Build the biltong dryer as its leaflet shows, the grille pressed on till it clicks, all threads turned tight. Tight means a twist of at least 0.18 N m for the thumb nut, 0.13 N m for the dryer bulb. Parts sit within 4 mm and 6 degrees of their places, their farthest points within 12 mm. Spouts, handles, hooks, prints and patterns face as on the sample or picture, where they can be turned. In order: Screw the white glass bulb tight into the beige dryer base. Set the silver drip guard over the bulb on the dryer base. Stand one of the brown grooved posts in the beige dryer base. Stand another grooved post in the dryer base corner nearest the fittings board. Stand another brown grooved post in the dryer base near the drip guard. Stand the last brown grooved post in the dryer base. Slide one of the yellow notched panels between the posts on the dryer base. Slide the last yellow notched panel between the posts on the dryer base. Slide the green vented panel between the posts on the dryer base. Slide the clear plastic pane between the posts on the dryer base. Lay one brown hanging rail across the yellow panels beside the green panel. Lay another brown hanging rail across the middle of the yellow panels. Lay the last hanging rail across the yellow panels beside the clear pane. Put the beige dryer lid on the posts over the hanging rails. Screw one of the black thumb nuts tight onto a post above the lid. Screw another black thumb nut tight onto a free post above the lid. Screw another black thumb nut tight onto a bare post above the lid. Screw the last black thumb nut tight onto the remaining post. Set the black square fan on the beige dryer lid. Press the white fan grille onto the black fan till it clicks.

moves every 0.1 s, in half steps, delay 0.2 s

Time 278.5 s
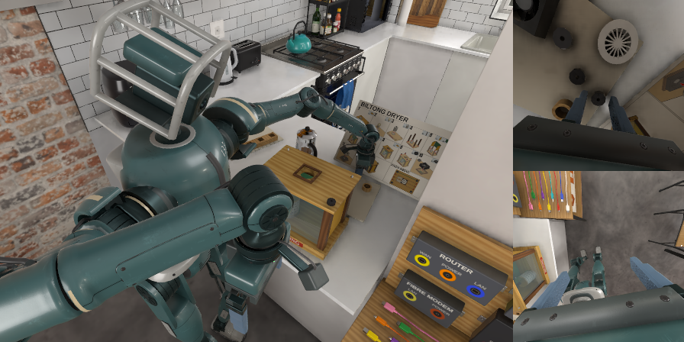C540 R504622308500600500452500412110e435577279 L612726494499600500527500596039e547634490

L500500500500498500492
hold
L498500500500500500500
L498500500500500500492
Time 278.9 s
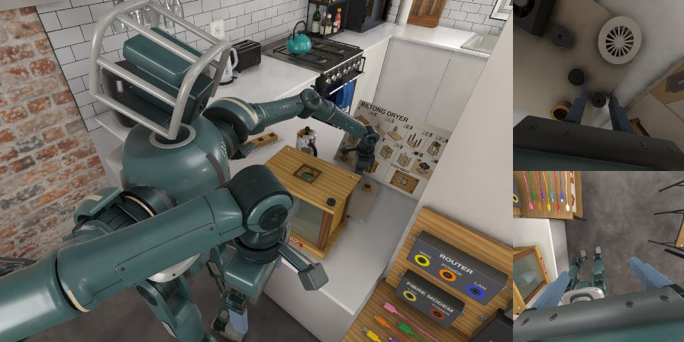C540 R504622308500600500452500412110e435577279 L612726494499600500526500596032e547634490

L500498500
L502500500500500500492
hold
L500500500500500500492
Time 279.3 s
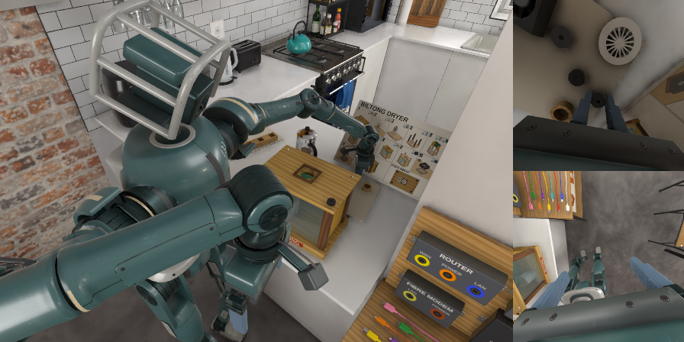C540 R504622308500600500452500412110e435577279 L612726494499600500526500596025e547634490

hold
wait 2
L498474498
L495446493500494500500
L485430473500478500500
